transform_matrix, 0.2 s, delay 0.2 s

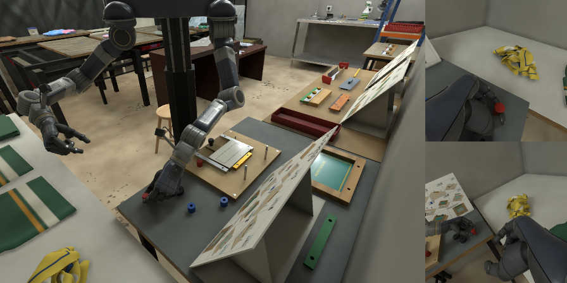R 512 -302 141, 0 82 -57, 100 0 0, 25, tips 15 19 124, 15 74 125, 7 44 74, -10 40 66, -22 39 60. L 648 -92 27, 0 -71 -71, -100 0 0, 7, tips 15 -31 124, 16 -62 125, 7 -44 64, -10 -41 57, -22 -40 52. Base. Camera 1129 81 561, -82 6 -58, 8 100 -1
right matrix: -0.001 1.000 0.001 0.512 0.572 0.000 0.820 -0.302 0.820 0.002 -0.572 0.141; gripper: 0.025; thumb: 0.015 0.019 0.124; index: 0.015 0.074 0.125; middle: 0.007 0.044 0.074; ring: -0.010 0.040 0.066; little: -0.022 0.039 0.060
left matrix: 0.001 -1.000 -0.001 0.648 -0.709 0.000 -0.705 -0.092 0.705 0.002 -0.709 0.027; gripper: 0.007; thumb: 0.015 -0.031 0.124; index: 0.016 -0.062 0.125; middle: 0.007 -0.044 0.064; ring: -0.010 -0.041 0.057; little: -0.022 -0.040 0.052
base: 0.000 0.000 0.000

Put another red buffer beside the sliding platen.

right little: -0.021 0.039 0.060
left matrix: 0.020 -1.000 0.019 0.616 -0.710 -0.027 -0.703 -0.054 0.704 0.000 -0.710 0.078; gripper: 0.000; thumb: 0.017 -0.045 0.120; index: 0.017 -0.050 0.121; middle: 0.007 -0.045 0.063; ring: -0.010 -0.042 0.056; little: -0.022 -0.041 0.050
